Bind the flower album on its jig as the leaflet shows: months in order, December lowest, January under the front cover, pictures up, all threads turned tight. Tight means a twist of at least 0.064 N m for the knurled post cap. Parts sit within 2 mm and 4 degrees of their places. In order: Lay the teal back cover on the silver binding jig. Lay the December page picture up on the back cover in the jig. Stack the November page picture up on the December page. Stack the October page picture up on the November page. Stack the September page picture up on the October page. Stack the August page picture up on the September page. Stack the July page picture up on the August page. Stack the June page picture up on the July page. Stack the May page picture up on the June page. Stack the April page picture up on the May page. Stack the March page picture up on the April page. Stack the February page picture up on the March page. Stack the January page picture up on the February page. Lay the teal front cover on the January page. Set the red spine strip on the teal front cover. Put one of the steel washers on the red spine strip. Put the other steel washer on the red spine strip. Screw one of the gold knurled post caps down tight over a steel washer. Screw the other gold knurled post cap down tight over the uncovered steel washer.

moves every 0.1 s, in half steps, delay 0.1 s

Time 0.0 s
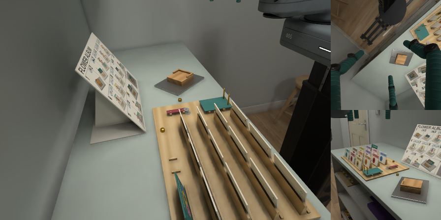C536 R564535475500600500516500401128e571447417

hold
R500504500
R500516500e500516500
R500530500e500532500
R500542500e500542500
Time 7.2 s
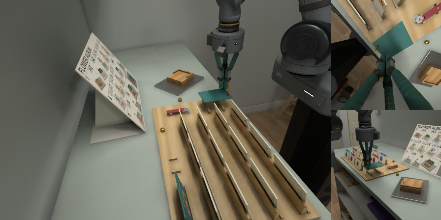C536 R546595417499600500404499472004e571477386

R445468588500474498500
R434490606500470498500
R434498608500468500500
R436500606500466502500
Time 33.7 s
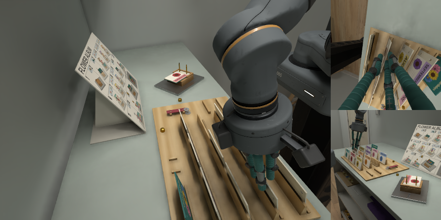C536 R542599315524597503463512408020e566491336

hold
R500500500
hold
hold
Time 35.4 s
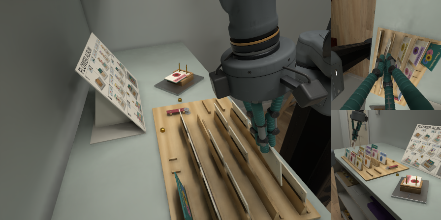C536 R541578323526596497452510413007e573482347

R500506619492552483500
R498508619492552483500
R496506622492554485500
R496504622492554485500
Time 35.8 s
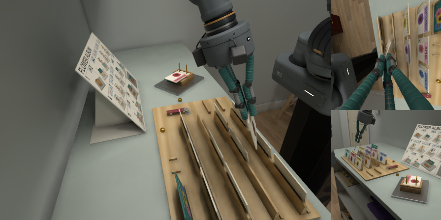C536 R541578349532592477423511437007e569479363

R496504622492552485500
R496506620492552483500
R494506620490554483500
R494506622490552485500
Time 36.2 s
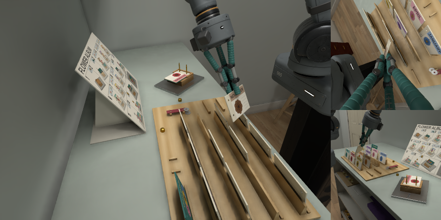C536 R541579378527585455405518476007e560481388

R494506622492552487500e478528606
R496510618492552485500
R496526607492548487500
R494548594494540489500
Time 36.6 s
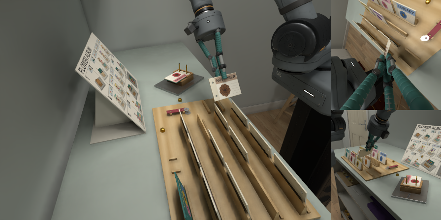C536 R540581404515579440405528513007e556487413

R495568555497524494500
R498578518
R498564498
R497542496504500501510
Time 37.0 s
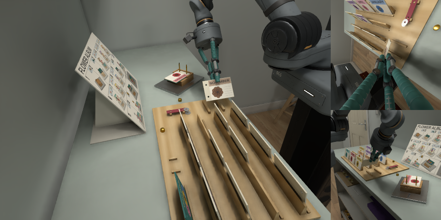C536 R540595414509576435409533526007e552497426

R500520500502500500507
hold
hold
hold
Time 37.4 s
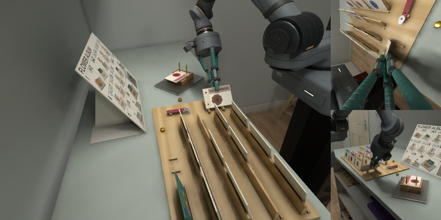C536 R539599414509576436409533526007e552498427

hold
R500502500
hold
R498502502500500500507
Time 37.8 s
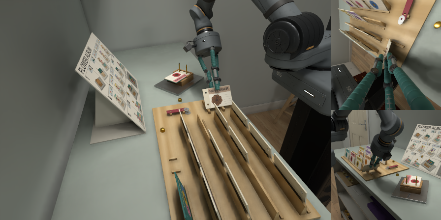C536 R539599414509577436409532526014e552498426

R498510514
R496520527500500500512
R494530531
R496536529500500500506
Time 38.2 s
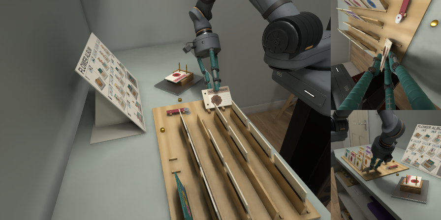C536 R539602417509576436409533526027e551500429

R496532529
R496518531502500502515
R497490525
R498466514504502501520
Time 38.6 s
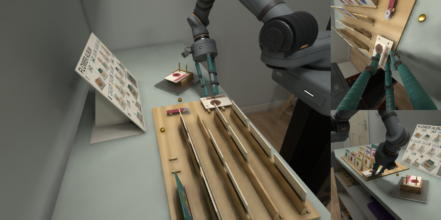C536 R538608424509576436409533526037e549506436

R500464500512508498500
R504476487520514497516
R507492479530522496500
R508500473538528495520
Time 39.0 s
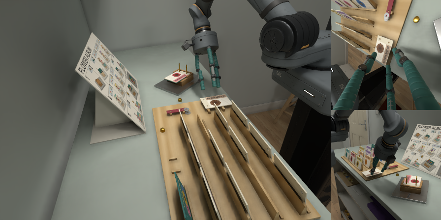C536 R538602424506582442411530534060e552498429

R508502469542530494500
R508502467542530494516
R510504468544530494500
R510502472544528494517
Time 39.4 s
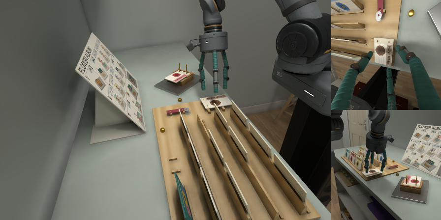C536 R540602418499595468423520560083e562488407

R509502475538526495500
R507504477532522496500
R504512487520514497500
R501518496
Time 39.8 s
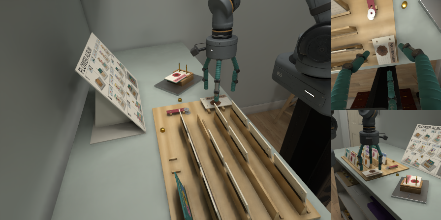C536 R542603412499600499438501578100e569482386

R500514500
hold
hold
hold
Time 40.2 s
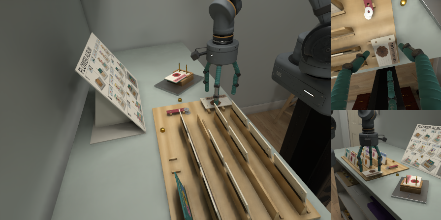C536 R542605412500600500439500579100e568483387

hold
R498516502
R496532503500500500495
R494532501
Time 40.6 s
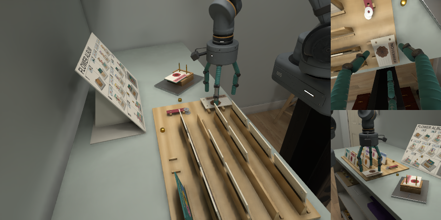C536 R542606412500600500439500579100e567484388

R494524501
R498512500
hold
R500500500
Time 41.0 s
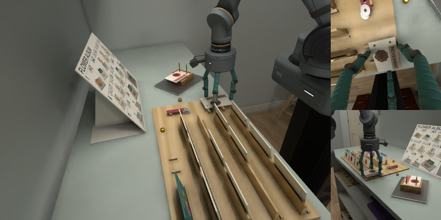C536 R541612412500600500439500579095e563487391

R500500500500500500481
hold
hold
hold
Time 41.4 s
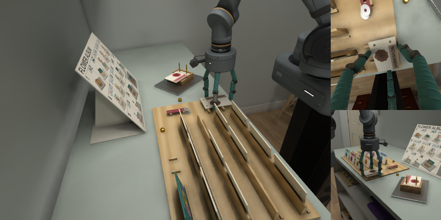C536 R541612412500600500439500579089e563487391

hold
hold
hold
hold
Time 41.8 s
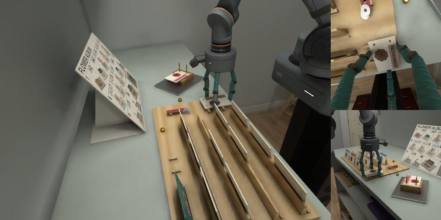C536 R541612412500600500439500579087e563487391

R500482500
R500462500
R500438498
R500422498
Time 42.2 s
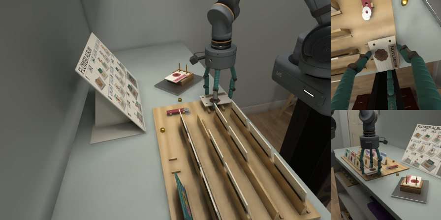C536 R541608412500600500439500579087e566484389

R500416500
R502422500
R500438500
R500458500500500498500
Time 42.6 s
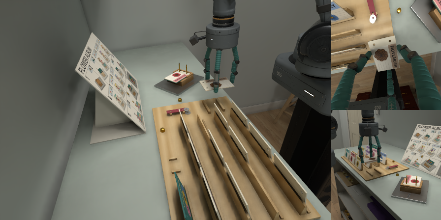C536 R541590412499600500439499579087e575478380

R500478500
hold
hold
hold
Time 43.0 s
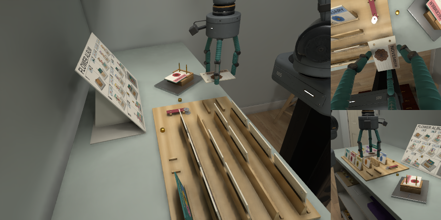C536 R541584412500600500439500579087e577476378

R493500509500480500500
R485500520500458500500
R478500531500438500500
R475500538500424500500
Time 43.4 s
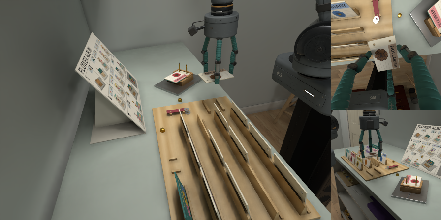C536 R539584414500600500427500569087e575477379

R473500538500418500500e475514528
R473500540500418502500
R473500538500418502500
R471500540500418502500
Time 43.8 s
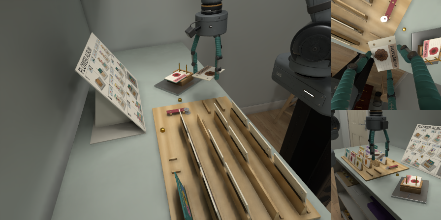C536 R534584422500600500401500515087e569479386

R473500540500416500500
R473500540500416500500
R473500538500418500500
R473500540500418502500
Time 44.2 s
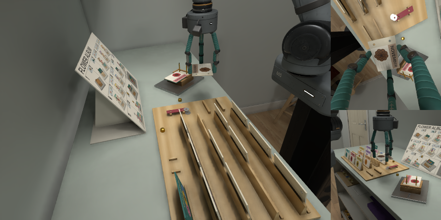C536 R528584431500600500411500454087e563481393

R473500540500418502500
R473500540500418502500
R473500540502416500500
R473498540502416500500
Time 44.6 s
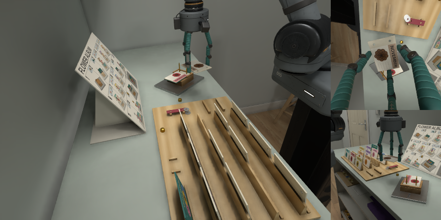C536 R522584439500600500455500411087e558483400

R473500538500418500500
R473500538500418502500
R473500540500418502500e480514531
R471498540500416502500e478520531
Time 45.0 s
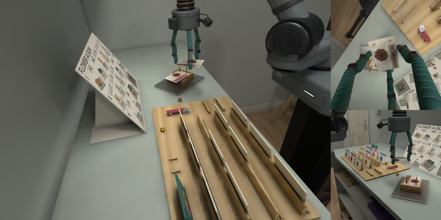C536 R516584448500600500517500401087e552485407

R473500538500416500500e476518533
R473500540502418500500e477510535
R473502540500418500500
R473504538500420502500
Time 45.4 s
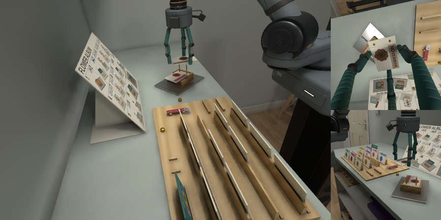C536 R510584457501600500572500431087e547489415

R480522531500436502500
R487540520500458502500
R491544509502478502500
R496534503
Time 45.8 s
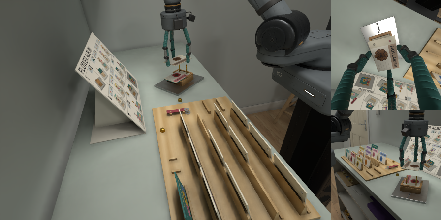C536 R506589463500600499596499472087e543492423

R500518500
R502506500500500500500
hold
hold
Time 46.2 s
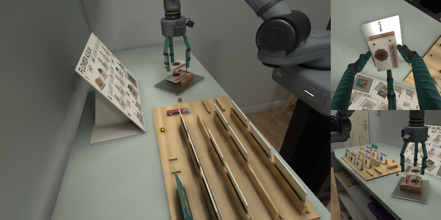C536 R505594464500600500597500475087e542494423

hold
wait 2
R498504498
R496508499498500500500
R496514499
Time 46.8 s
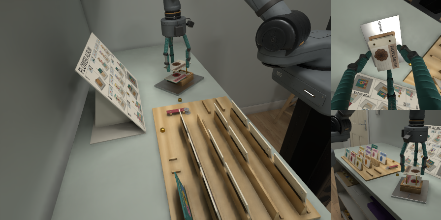C536 R505594464500600500597500475087e541494423

R498520500
R500528500
R500534500
R498534500
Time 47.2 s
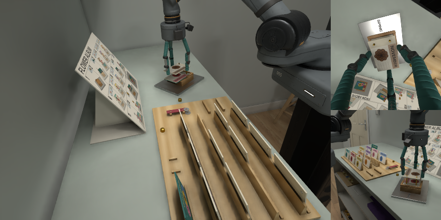C536 R505600464500600499597500475087e539497425

R498530500
R500518500
hold
hold
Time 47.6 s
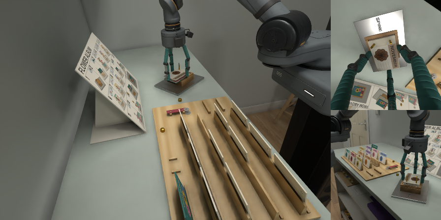C536 R504605464500600499597500475087e538499426

hold
R500500502500502500511
hold
hold
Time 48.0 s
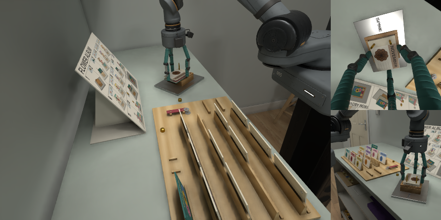C536 R505605464500600499597500474087e539499426

hold
hold
hold
hold
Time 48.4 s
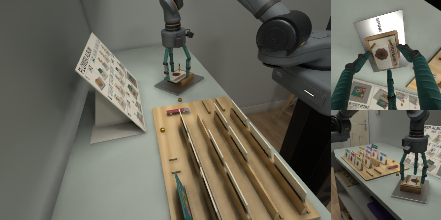C536 R505605464500600499597500474097e539499426

hold
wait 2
R500480498
R501458496500500500497
R506436487502506500500
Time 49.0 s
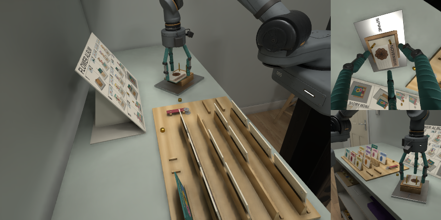C536 R504603464500600499597500474098e539498426

R510428470502516498488
R518450437503534496500
R526480408505550495486
R530496395507556493500e528482407
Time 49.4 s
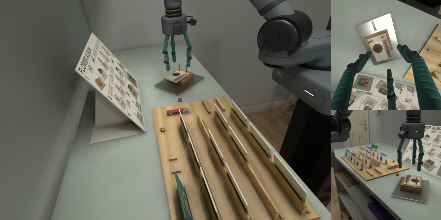C536 R507590457501600501592500462086e544490417

R532498395509556493487
R532498395507556493500
R532498397507558493486
R532498397507558493500
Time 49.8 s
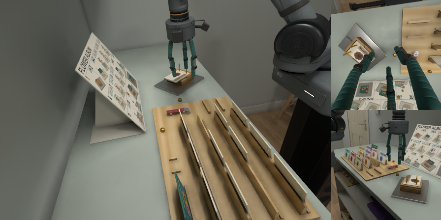C536 R514589431507600507564501423069e552485393

R532498395507556493486
R530496395507556493500
R531498397505556493487
R531498397505556493500
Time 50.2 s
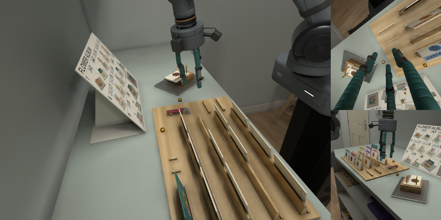C536 R520589411513599508531504405052e556484383

R532498395507558493486
R531496397507558495500
R529498401505554495490
R527500418503546496500
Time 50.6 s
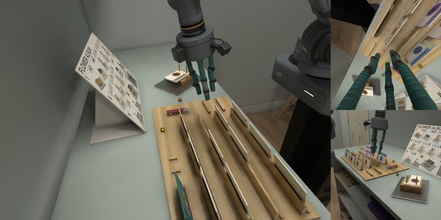C536 R527588386521598506484510402034e561483369

R522504437503534496500
R513514464502520498500
R507520489
R502514502
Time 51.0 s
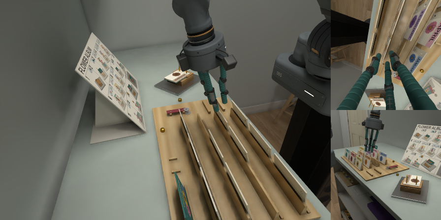C536 R531589374525597504464513408030e562483365

R500504502
hold
hold
hold
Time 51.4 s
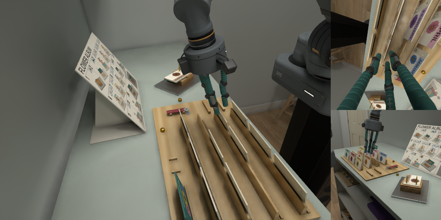C536 R531591374525597504464513408030e561484366

R502516502498500500500
R506532501496500501490e492518503
R510534501e496516501
R512526500498500502500
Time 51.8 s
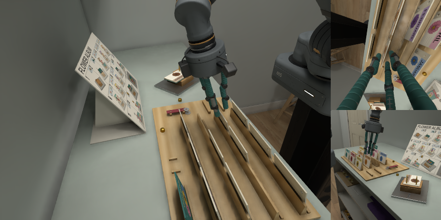C536 R532595374525597502463511408029e560486366

R506516501
hold
R500500500
R500498498500500500480
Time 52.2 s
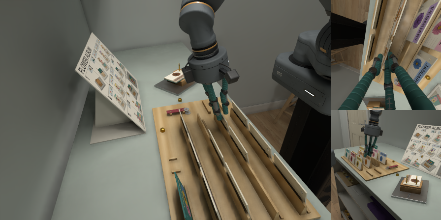C536 R533599374524597501463510408020e560487366

hold
R500500500
hold
hold
